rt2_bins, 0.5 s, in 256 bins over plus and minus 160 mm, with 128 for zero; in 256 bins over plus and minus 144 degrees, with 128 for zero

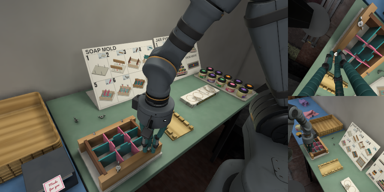R 362 -43 84, 0 0 -100, 36 93 0, 15. Base. Camera 164 255 539, 52 -64 -57, -74 -67 8

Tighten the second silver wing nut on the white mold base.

0 127 129 127 128 128 79 255 128 128 128
